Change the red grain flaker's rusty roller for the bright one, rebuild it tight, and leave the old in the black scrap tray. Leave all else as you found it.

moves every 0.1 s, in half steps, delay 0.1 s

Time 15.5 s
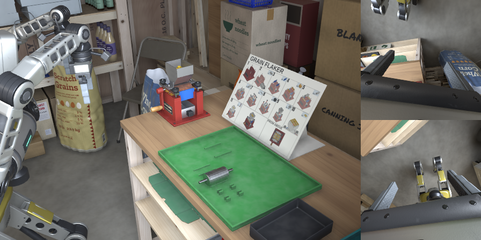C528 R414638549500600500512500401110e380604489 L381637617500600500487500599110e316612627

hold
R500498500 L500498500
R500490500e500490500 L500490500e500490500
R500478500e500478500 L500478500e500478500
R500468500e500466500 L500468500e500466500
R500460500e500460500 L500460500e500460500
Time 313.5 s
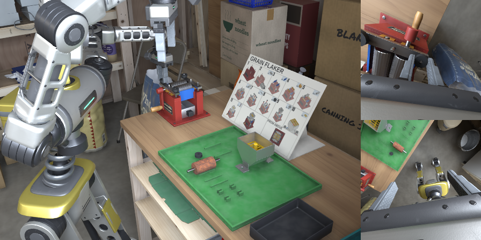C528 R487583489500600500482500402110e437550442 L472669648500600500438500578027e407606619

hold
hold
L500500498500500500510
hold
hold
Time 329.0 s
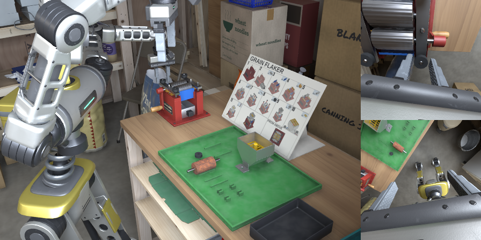C528 R487583489500600500482500402110e437550442 L472669648500600500409500458037e407604619

L500500500500388500500e500492498
L500500500500390500500
L500500500500390500500
L500500500500388500500e500492498
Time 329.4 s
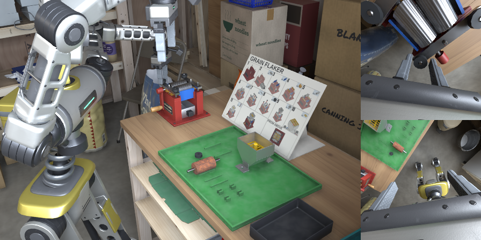C528 R487583489500600500482500402110e437550442 L472669648499600500468500405037e408602619

L500500500500388500500
L500500500500390500500
L500500502500390500500e500492498
L500500500500414500500
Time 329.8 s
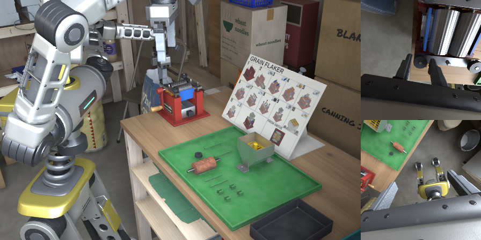C528 R487583489500600500482500402110e437550442 L472669648500600500548500412037e409600618

L500500500500456500500
hold
hold
hold
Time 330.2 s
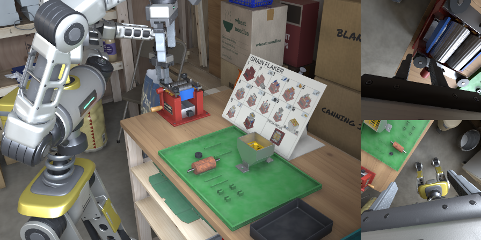C528 R487583489500600500482500402110e436550442 L472669648500600499571500430037e409599618

L500500500500500500462
hold
hold
hold
L500500498500528500500
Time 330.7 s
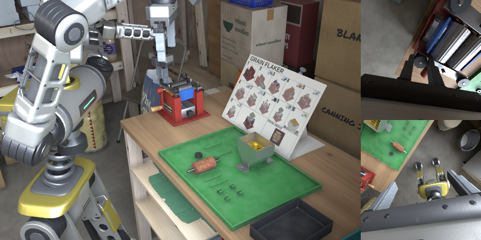C528 R487583489500600500482500402110e436550442 L472669648500600500571500430028e409599618

L500500498500574500500
L500500498500608500500e496514503
L500500498500620500500
L500500498500620500500
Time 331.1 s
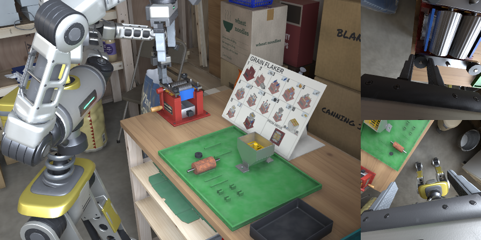C528 R487583489500600500482500402110e436550442 L472669648500600500533500406028e408600618

L500500500500620500500
L500500500500620500500e498514502
L500500500500620500500
L500500500500620498500
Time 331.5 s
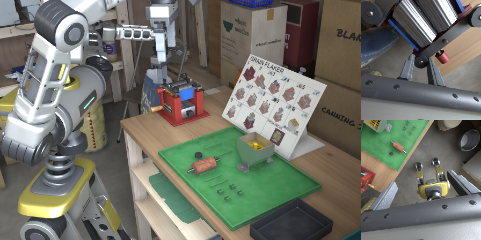C528 R487583489500600500482500402110e436550442 L472669648500600500448500415028e408602619

L500500500500622498500e496508501
L500500500500622500500
L502500500500620500500e500510502
L502500500500622500500
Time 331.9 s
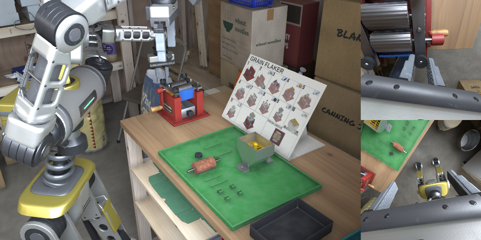C528 R487583489500600500482500402110e437550442 L472669648500600500401500487028e407604619

L502500500500624500500
L502500500500596500500e500510502
L502500500500550500500
hold
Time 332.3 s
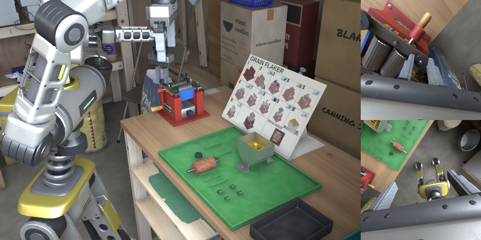C528 R487583489500600500482500402110e437550442 L472669648500600500421500562028e407606619

hold
L502502498500504500514
hold
hold
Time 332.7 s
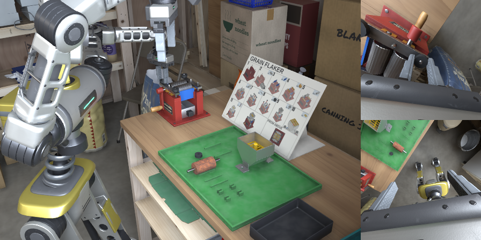C528 R487583489500600500482500402110e437550442 L472669648500600500426500567030e407606619

hold
L498498502500498500500
L498488502500494500500
L500474500500486500500
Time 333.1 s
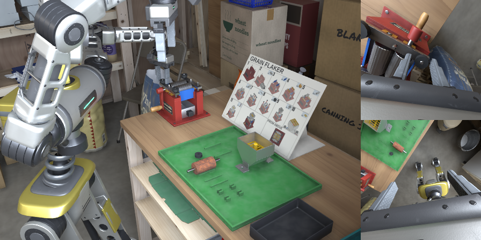C528 R487583489500600500482500402110e436550442 L472669648500600500426500568042e407606619

L503456491500472500500
L506446477500460500500
L517458446500450500500
L529476416500444500500
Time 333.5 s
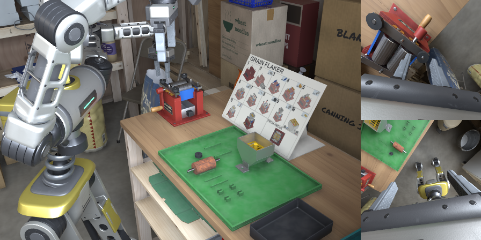C528 R487583489500600500482500402110e437550442 L473661646500600500415500552042e406604619

L537490394500440500500e511500502
L541498384498436500500
L543502379498434500500
L540506378498434500500
